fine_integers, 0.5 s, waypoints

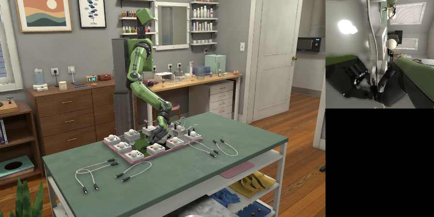R 203 -798 863, -65 -49 -58, 56 -82 7, 0, tips 13 37 124, 16 58 126, 7 45 63, -10 43 56. Base. Camera 351 -2027 1415, -7 95 -29, 100 7 -2
20286,-79782,86330,24344,7009,-12141,0,1343,3671,12398,1625,5812,12619,651,4456,6311,-990,4251,5573,0,0,0

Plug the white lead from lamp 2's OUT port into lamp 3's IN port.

20334,-79740,88595,23855,6554,-12567,0,1533,4221,12308,1705,5032,12409,649,4470,6281,-989,4260,5646,-7,0,-11
